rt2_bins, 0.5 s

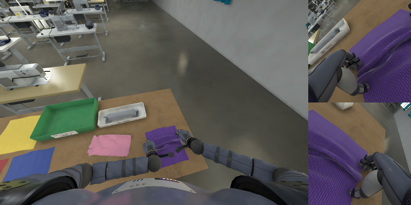R 373 -189 15, 1 1 -100, 97 25 1, 68, tips 15 4 124, 21 87 126, 4 86 125, -13 87 122, -27 88 109. L 307 14 16, 2 0 -100, -97 -25 -2, 53, tips 15 -11 124, 21 -79 125, 4 -79 125, -12 -80 122, -27 -81 109. Base. Head 0 52. Camera 125 0 785, 61 0 -79, 0 -100 0

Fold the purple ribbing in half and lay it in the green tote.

0 124 127 128 128 128 128 40 128 125 128 128 132 128 128 133 128 128 131 128 127 133 126 123 127 127 128 128 128 67 128 132 128 128 122 128 128 122 128 128 122 128 128 123 128 128 128 128 128 128
